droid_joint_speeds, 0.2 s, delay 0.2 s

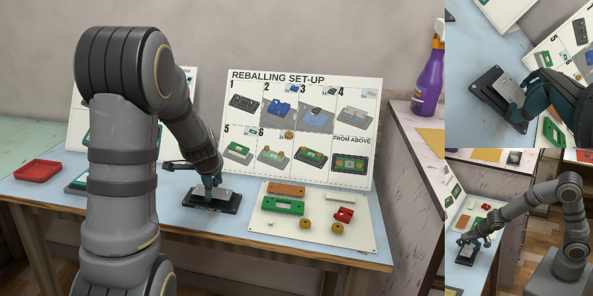R joints -22 11 -3 126 -27 7 28, 462 144 22, 1 -4 -100, 96 28 0, 24, tips 14 14 90, 13 64 91, 6 37 57. Torso joints 428. Base. Camera -111 -244 504, 75 47 -46, 53 -85 -1

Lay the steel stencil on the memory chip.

[-0.02, -0.01, -0.02, 0.01, -0.01, 0.00, 0.02, 0.73, 0.000, 0.000, 0.000, 0.000, 0.000, 0.000, 0.000, 0.000, 0.000, 0.000, 0.000, 0.000, 0.00]
